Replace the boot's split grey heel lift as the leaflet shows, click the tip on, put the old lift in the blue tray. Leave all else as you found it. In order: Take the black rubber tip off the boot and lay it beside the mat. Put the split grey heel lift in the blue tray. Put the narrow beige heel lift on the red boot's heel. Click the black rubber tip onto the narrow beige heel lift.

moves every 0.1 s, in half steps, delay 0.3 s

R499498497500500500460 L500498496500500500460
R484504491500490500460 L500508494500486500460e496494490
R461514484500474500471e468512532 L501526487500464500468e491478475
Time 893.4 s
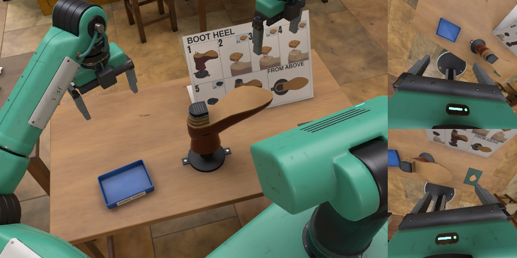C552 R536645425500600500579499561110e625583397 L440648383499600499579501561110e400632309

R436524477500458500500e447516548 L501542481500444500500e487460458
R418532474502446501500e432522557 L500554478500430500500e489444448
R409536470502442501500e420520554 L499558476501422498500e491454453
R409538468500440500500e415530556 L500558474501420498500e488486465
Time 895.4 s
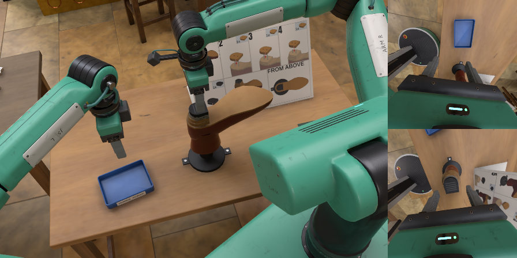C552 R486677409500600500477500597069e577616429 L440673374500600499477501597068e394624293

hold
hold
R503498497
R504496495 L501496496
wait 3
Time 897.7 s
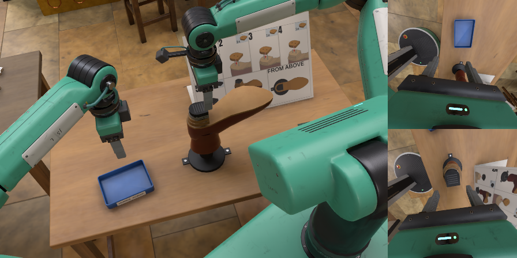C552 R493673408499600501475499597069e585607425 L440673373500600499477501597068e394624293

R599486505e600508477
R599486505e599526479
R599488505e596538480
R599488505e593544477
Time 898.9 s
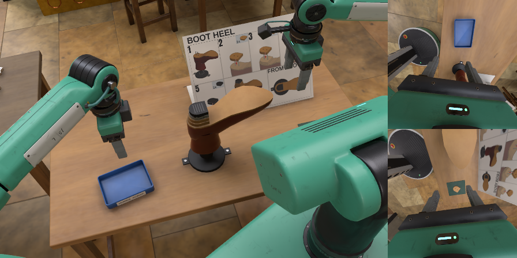C552 R549665413499600501476499597069e642623412 L441673373500600499477501597068e394624293

hold
hold
R501498498
R503498499500502500500
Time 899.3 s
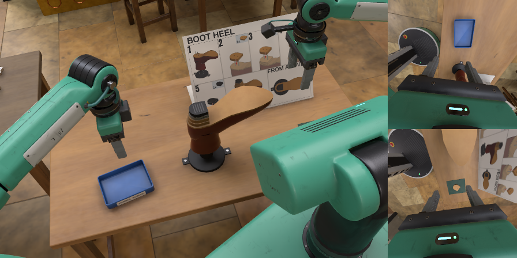C552 R550665414499600501476499597069e643624411 L440673374500600499477501597068e394624293

R506496500
R510496502500504500500
R512496503500504500500e507496492
R512496503502506501500e510496491
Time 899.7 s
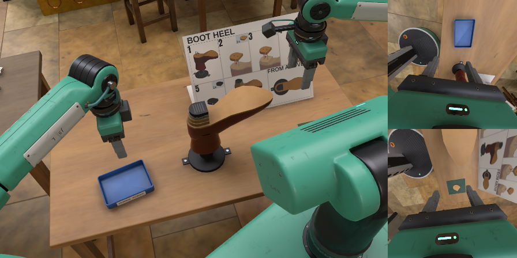C552 R551665414499600501476499597069e644625411 L441673373500600499477501597068e394624293

R514496501502506501500e508498490
R516496502500506500500e513502490
R517496505500508500500e515502489
R519498506500508500500e516500487
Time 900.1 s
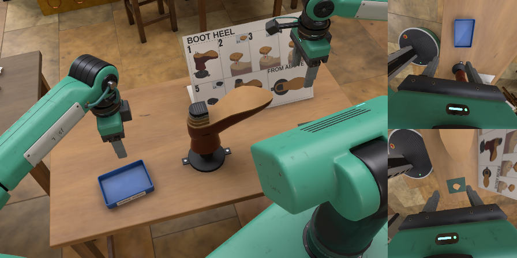C552 R553664415499600501479499598069e646625409 L441673374500600499477501597068e394624293

R522498504499508502500e517504485
R522498504499508502500e519508486
R522498504499510502500e519510486
R522500504499510502500e519510486
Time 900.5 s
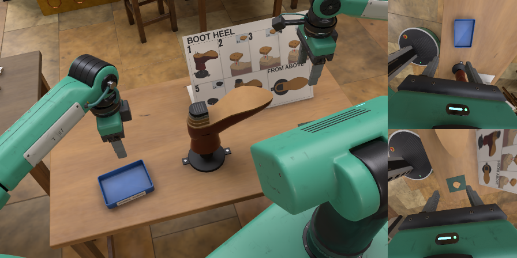C552 R557664417499600501484499599069e649626407 L441673374500600499477501597068e394624293

R523500503499510504500e519514484
R521502502499508504500e519512484
R519502501499508504500e516516487
R519504501499508504500e516518487
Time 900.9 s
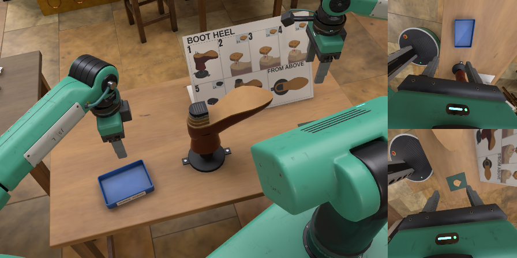C552 R562664418497600500491500600069e654629403 L441673373500600499477501597068e394624293

R517506500496508505500e515524489
R513506499495506507500e513522490
R511508500495506507500e510520491
R507508499496506505500e508526497
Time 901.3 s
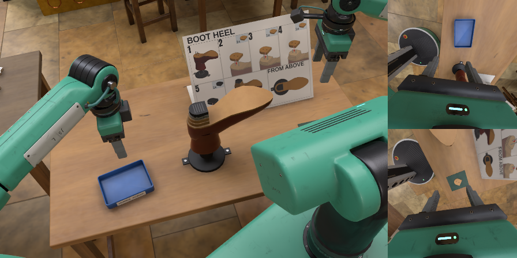C552 R566665419494600499497501600069e658634400 L441673373500600499477501597068e394624293

R504510495496504505500e505524498
R500510496495502507500e504528500
R498510495495502507500e504526501
R494510493493500506500e499526504
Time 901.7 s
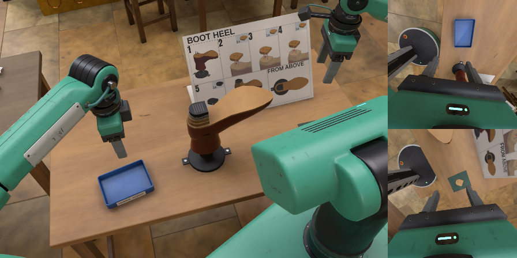C552 R569667420489599496503504600069e661640398 L441673373500600499477501597068e394624293

R490510494495500507500e493524508
R488510493496498505500e491528512 Le503502503
R484510491496496505500e490528515
R480506490496494505500e482530523
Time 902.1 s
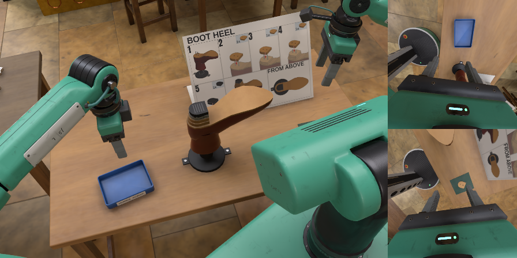C552 R568670420484598492503509600069e661647399 L441673374500600499477501597068e394624293

R477506488497494503500e478532528
R476504490497494503500e474526526
R471502491499492504500e472520527
R471500491499492502500e471518529
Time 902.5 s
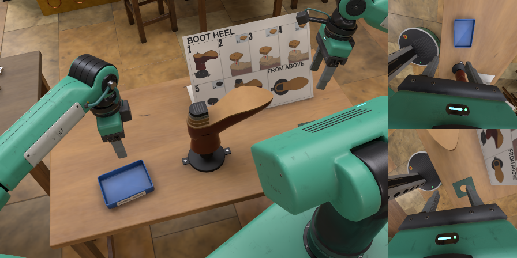C552 R565672419480597488501512599069e659652401 L441673373500600499477501597068e394624293

R470498488500490500500e468510530
R470496488500490500500e467504530
R471494491501490498500e467498530
R472494489503492497500e467498530
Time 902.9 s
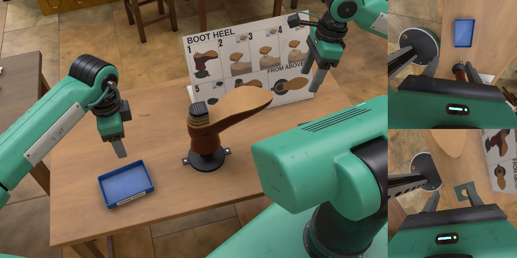C552 R559673417479597485496514599069e654656407 L441673374500600499477501597068e394624293

R474492490503492497500e470494527
R474492490503492497500e468490526
R476490490504492495500e468486526
R478490491506492496500e471482523
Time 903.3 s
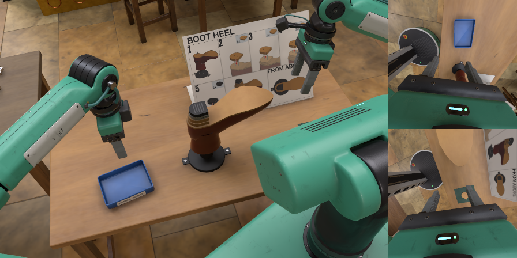C552 R554673416481597484490514598069e647656412 L441673373500600499477501597068e394624293

R480488492506492496500e472478521
R481488493507492494500e473474519 Le499502502
R484488491507494494500e474474516
R486490492507494494500e475472514
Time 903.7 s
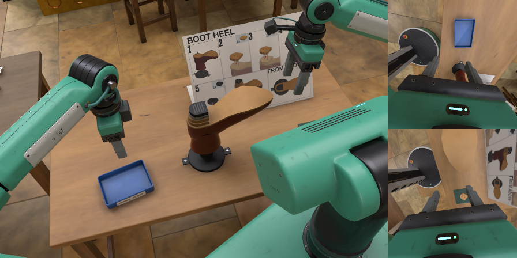C552 R549671414485598486484512598069e641653417 L441673374500600499477501597068e394624293

R490490494507496494500e478472511
R491488496507496494500e477470510
R493490497507496494500e484476509
R493488497507496494500e479476509
